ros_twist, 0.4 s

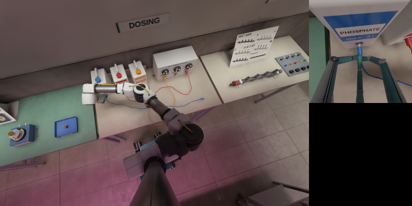R 623 196 53, 42 -18 -89, -67 -72 -17, 4, tips 0 -8 199, -1 5 199, 10 -8 184. Base. Camera 35 -23 1078, 33 -14 -93, -39 -92 0

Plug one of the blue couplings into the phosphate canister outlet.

twist: {linear: {x: 0.004, y: 0.000, z: 0.000}, angular: {x: 0.00, y: 0.00, z: 0.00}}
gripper: {position: 0.004}
thumb: {thumb_x: 0.000, thumb_y: 0.004, thumb_z: 0.006}
index: {index_x: 0.000, index_y: 0.000, index_z: 0.000}
middle: {middle_x: 0.030, middle_y: 0.010, middle_z: -0.003}
cmd_vel: {linear: {x: 0.000, y: 0.000}, angular: {z: 0.000}}
